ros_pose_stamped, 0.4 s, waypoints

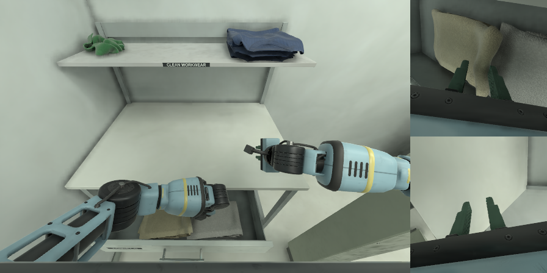R 531 -218 960, 71 1 -70, 70 -1 71, 28. L 380 72 728, 2 57 -82, 1 -82 -57, 36. Base. Head 0 43. Camera 137 0 1414, 73 0 -68, 0 -100 0
right_pose: {position: {x: 0.5309, y: -0.2184, z: 0.9600}, orientation: {x: 0.654, y: 0.650, z: 0.278, w: 0.268}}
right_gripper: {position: 0.0279}
left_pose: {position: {x: 0.3800, y: 0.0720, z: 0.7283}, orientation: {x: -0.954, y: -0.003, z: -0.010, w: 0.299}}
left_gripper: {position: 0.0357}
base: {forward: 0.0000, left: 0.0000, turn_left: 0.000}
head: {pan: 0.000, tilt: 0.749}

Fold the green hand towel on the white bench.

right_pose: {position: {x: 0.5309, y: -0.2184, z: 0.9601}, orientation: {x: 0.654, y: 0.650, z: 0.278, w: 0.268}}
left_pose: {position: {x: 0.3796, y: 0.0510, z: 0.7895}, orientation: {x: -0.961, y: -0.001, z: -0.024, w: 0.276}}
